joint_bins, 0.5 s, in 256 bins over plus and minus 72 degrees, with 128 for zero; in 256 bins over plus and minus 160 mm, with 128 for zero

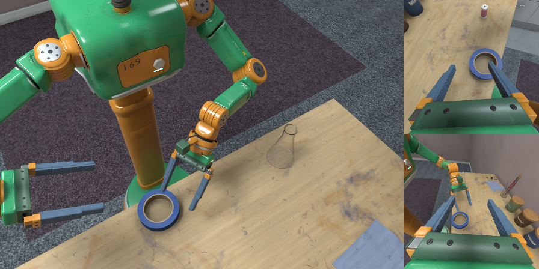R joints 65 73 -44 71 -37 93 -73, 381 -223 316, 17 91 -37, 98 -17 3, 80. L joints 46 25 -62 107 -128 63 2, 383 -62 94, 27 -61 -74, -91 -41 0, 80. Torso joints 853. Camera 704 -189 840, -49 30 -81, 52 85 0

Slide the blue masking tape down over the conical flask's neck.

128 128 128 128 128 128 128 255 124 121 124 114 122 119 123 143 128
